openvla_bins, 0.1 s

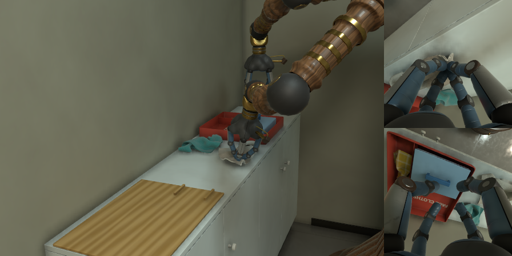R 303 -156 1903, 4 95 30, -77 22 -60, 55, tips 0 -37 179, 37 0 179, 0 37 179, -37 0 179. L 184 107 1638, -14 84 52, -21 49 -85, 4, tips 0 11 179, 14 -2 179, -2 -13 179, -7 -1 180. Base. Camera 1391, -4 -96 -29

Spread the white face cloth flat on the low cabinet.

124 131 124 128 114 123 71 128 128 128 128 128 128 128 128 128 128 128 128 126 129 126 129 131 129 0 128 128 128 128 128 128 128 128 128 128 128 128 128 128 128
